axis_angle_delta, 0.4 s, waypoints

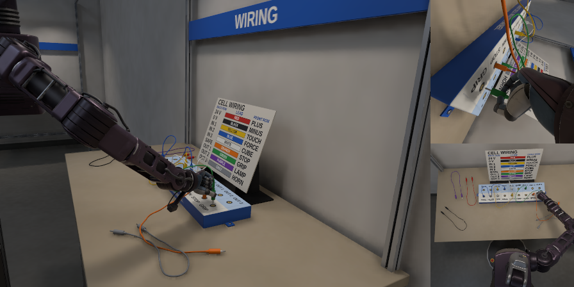R 584 -294 86, 86 -21 -47, 23 97 0, 2, tips 15 29 90, 15 49 91, 6 38 52, -8 36 47, -19 35 43. Base. Camera 169 -1108 481, 43 87 -25, 90 -44 3

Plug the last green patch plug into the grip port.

position: 0.0 0.0 -0.5; gripper: 0.0; thumb: 0.1 0.8 -0.3; index: 0.1 -0.7 -0.4; middle: 0.0 0.0 0.1; ring: 0.0 0.0 0.0; little: 0.0 0.0 0.0
base: 0.0 0.0 0.0
